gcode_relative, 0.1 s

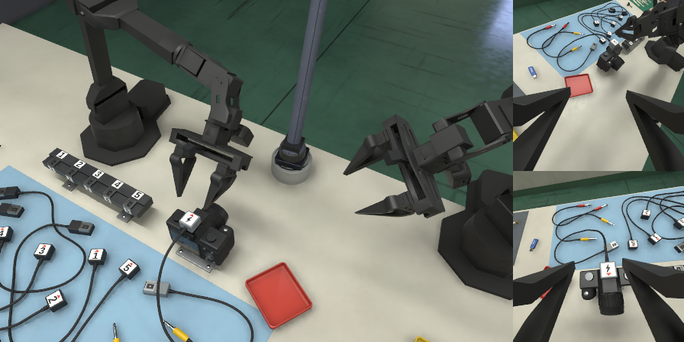R 296 -89 1053, 65 -7 -76, -17 -98 -6, 56. L 243 177 1133, 22 -66 -72, -83 -51 21, 66. Camera 660 184 1623, -61 -26 -75, -38 92 -1

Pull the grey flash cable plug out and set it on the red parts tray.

T1 G91 G1 X0.6 Y-1.5 Z-3.3 A-0.6 B0.2 C0.1 S48.1
